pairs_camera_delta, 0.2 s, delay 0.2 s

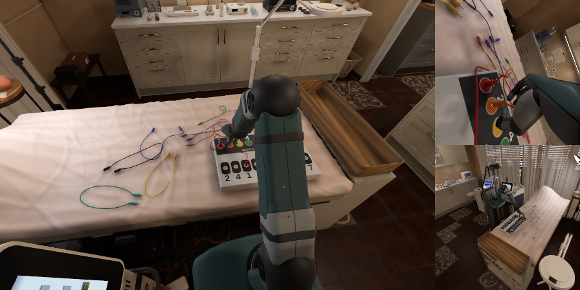R 71 -26 970, 29 48 83, -53 -65 55, 9, tips 18 29 107, 17 64 108, 6 43 74. Base. Head -12 49. Camera 798, 0 -66 -75

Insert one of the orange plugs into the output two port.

position x=-1 y=+1 z=-2 rotation rx=-4.6 ry=+1.3 rz=+15.8 thumb thumb_x=+0 thumb_y=+0 thumb_z=+0 index index_x=+0 index_y=-1 index_z=+0 middle middle_x=+0 middle_y=+0 middle_z=+0 | base forward=+0 left=+0 turn_left=+0.0
